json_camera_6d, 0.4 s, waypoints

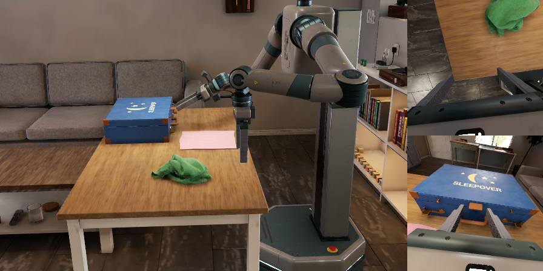R -125 -150 2289, -87 48 14, -2 -32 95, 66. L 131 55 1548, 3 95 32, -2 -32 95, 128. Base. Camera 701, -2 -95 -32
{"right": {"position": [-0.125, -0.150, 2.289], "rotation": [-0.494, -0.820, -0.288, -0.023, -0.318, 0.948], "gripper": 0.066}, "left": {"position": [0.131, 0.055, 1.548], "rotation": [-1.000, 0.031, -0.007, -0.016, -0.318, 0.948], "gripper": 0.128}, "base": [0.000, 0.000, 0.000]}

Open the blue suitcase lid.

{"right": {"position": [-0.145, -0.139, 2.292], "rotation": [-0.486, -0.822, -0.298, -0.034, -0.323, 0.946], "gripper": 0.063}, "left": {"position": [0.132, 0.056, 1.549], "rotation": [-1.000, 0.030, -0.007, -0.016, -0.317, 0.948], "gripper": 0.128}, "base": [0.000, 0.000, 0.000]}
